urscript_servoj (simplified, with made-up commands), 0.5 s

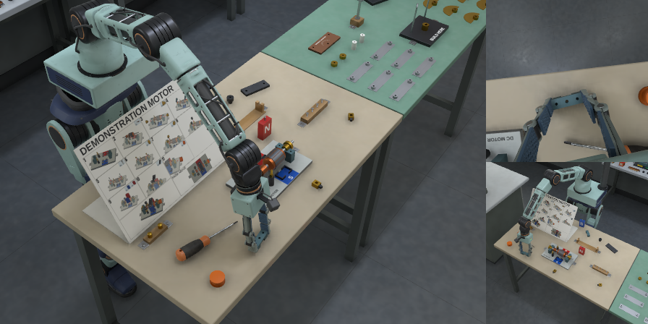R joints 13 66 6 65 -3 40 -17, 697 -100 25, 17 3 -99, 15 -99 0, 59. Torso joints 411. Base. Camera 1276 -914 1301, -43 56 -71, 79 61 0
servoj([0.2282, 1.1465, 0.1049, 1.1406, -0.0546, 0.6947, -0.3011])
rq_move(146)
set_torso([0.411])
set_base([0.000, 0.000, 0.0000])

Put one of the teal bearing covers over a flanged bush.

servoj([0.2410, 1.0397, 0.1484, 1.2162, -0.0753, 0.7344, -0.3973])
rq_move(163)
set_base([0.000, 0.000, -0.0001])
